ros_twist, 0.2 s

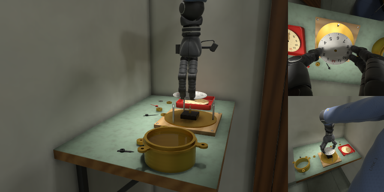R 681 -11 122, 0 1 -100, -79 62 0, 84, tips 0 -53 176, 15 53 178, -15 53 178. Base. Camera 41 374 279, 92 -31 -23, -33 -94 -3

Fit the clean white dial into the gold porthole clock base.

twist: {linear: {x: -0.002, y: -0.008, z: -0.001}, angular: {x: -0.01, y: 0.00, z: 0.00}}
gripper: {position: 0.069}
thumb: {thumb_x: 0.000, thumb_y: 0.000, thumb_z: 0.000}
index: {index_x: 0.000, index_y: 0.000, index_z: 0.000}
middle: {middle_x: 0.000, middle_y: 0.000, middle_z: 0.000}
cmd_vel: {linear: {x: 0.000, y: 0.000}, angular: {z: 0.00}}
